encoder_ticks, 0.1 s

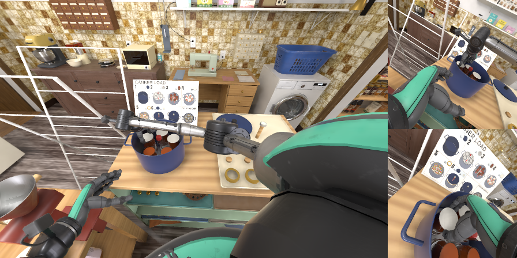R joints 59 12 -66 69 17 -93 89, 589 -82 119, 1 -1 -100, 75 -66 1, 58, tips 15 10 124, 24 84 125, 6 83 125, -10 41 61, -22 39 56. L joints -25 25 -8 134 46 -39 43, 356 58 174, 13 -87 -47, -99 -14 -1, 90, tips 15 6 124, 21 -99 126, 4 -100 125, -12 -100 122, -28 -100 105. Torso joints 394. Base. Head -32 42. Camera 77 -43 598, 62 -39 -68, -52 -85 1
2715,2188,1301,2838,2244,994,3062,58,15,10,124,24,84,125,6,83,125,-10,41,61,-22,39,56,1761,2331,1956,3577,2572,1605,2535,90,15,6,124,21,-99,126,4,-100,125,-12,-100,122,-28,-100,105,394,0,0,2048,1689,2530

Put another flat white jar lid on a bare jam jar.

2707,2184,1298,2829,2238,1005,3066,43,16,12,124,24,82,125,6,82,125,-10,41,61,-21,39,56,1761,2331,1956,3577,2573,1606,2535,90,15,6,124,21,-99,126,4,-100,125,-12,-100,122,-28,-99,104,394,0,0,2048,1690,2529
